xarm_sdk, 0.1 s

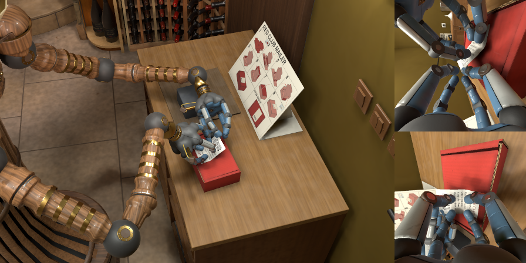R 737 46 893, 61 19 -77, -73 51 -45, 38, tips 0 -30 179, 28 -1 178, -1 28 178, -30 0 179. L 801 99 916, 29 -94 -20, -73 -8 -68, 16, tips 0 18 179, 17 0 179, 0 -18 179, -18 0 179. Base. Camera 662 -1065 2329, 3 64 -77, 100 -4 0
right.set_servo_cartesian([737.3, 45.8, 893.1, -149.5, 26.8, -110.0])
right.set_gripper_position(165)
right.move_thumb(0.0, -29.9, 179.2)
right.move_index(27.7, -1.5, 178.2)
right.move_middle(-1.4, 27.6, 178.1)
right.move_ring(-29.7, -0.3, 178.7)
left.set_servo_cartesian([800.7, 98.8, 916.4, -106.7, -44.9, -151.1])
left.set_gripper_position(71)
left.move_thumb(0.0, 18.2, 178.6)
left.move_index(17.3, 0.2, 178.8)
left.move_middle(0.2, -17.7, 179.0)
left.move_ring(-17.5, -0.2, 179.4)
base.move(0.0, 0.0, 0.0)

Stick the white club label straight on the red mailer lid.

right.set_servo_cartesian([736.1, 45.8, 886.3, -149.5, 26.8, -110.0])
right.set_gripper_position(175)
right.move_thumb(0.0, -29.6, 178.6)
right.move_index(30.8, 0.5, 179.2)
right.move_middle(0.6, 30.6, 179.1)
right.move_ring(-30.0, -0.3, 178.8)
left.set_servo_cartesian([801.2, 99.0, 916.0, -106.7, -45.0, -151.1])
left.set_gripper_position(68)
left.move_thumb(0.0, 17.1, 178.6)
left.move_index(17.6, 0.2, 179.0)
left.move_middle(0.4, -17.8, 179.0)
left.move_ring(-17.6, -0.3, 179.4)
